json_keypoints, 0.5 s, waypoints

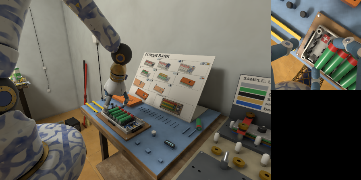R 384 176 916, -6 36 -93, 16 -92 -37, 71, tips 0 -43 145, 38 21 146, -38 21 145. Base. Camera 197 -349 1184, 48 81 -33, 86 -51 -1
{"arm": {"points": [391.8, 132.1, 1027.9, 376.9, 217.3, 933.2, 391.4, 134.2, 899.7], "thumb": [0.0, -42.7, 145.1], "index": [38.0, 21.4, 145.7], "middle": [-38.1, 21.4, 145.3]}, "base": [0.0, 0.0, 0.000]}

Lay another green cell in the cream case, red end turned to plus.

{"arm": {"points": [391.5, 131.7, 1024.0, 377.8, 209.9, 926.5, 390.0, 140.7, 898.6], "thumb": [0.0, -43.0, 144.9], "index": [25.0, 20.4, 142.7], "middle": [-25.1, 19.4, 142.3]}, "base": [0.0, 0.1, 0.000]}
